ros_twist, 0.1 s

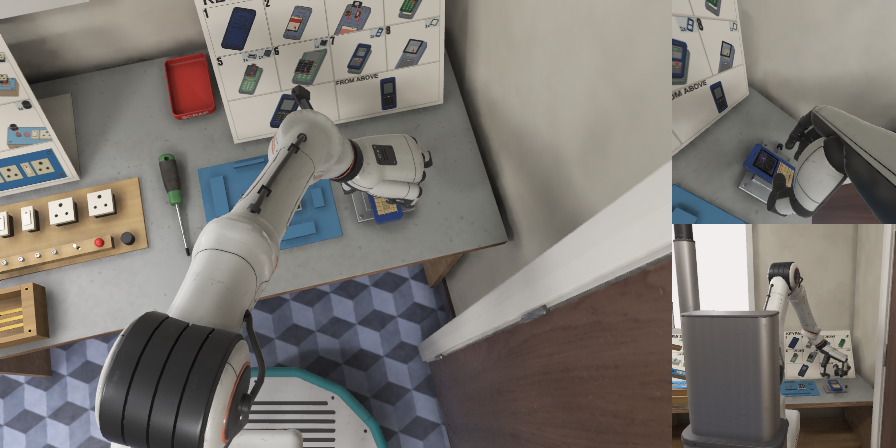R 607 -249 68, -1 0 -100, 23 -97 0, 30, tips 23 30 157, 23 102 158, 9 62 106, -14 57 94, -30 56 85. Camera 230 -174 1054, 29 1 -96, 0 -100 -1

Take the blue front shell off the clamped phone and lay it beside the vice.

twist: {linear: {x: 0.005, y: 0.002, z: -0.098}, angular: {x: 0.00, y: 0.00, z: 0.00}}
gripper: {position: 0.030}
thumb: {thumb_x: 0.000, thumb_y: 0.000, thumb_z: 0.000}
index: {index_x: 0.000, index_y: 0.000, index_z: 0.000}
middle: {middle_x: 0.000, middle_y: 0.000, middle_z: 0.000}
ring: {ring_x: 0.000, ring_y: 0.000, ring_z: 0.000}
little: {little_x: 0.000, little_y: 0.000, little_z: 0.000}
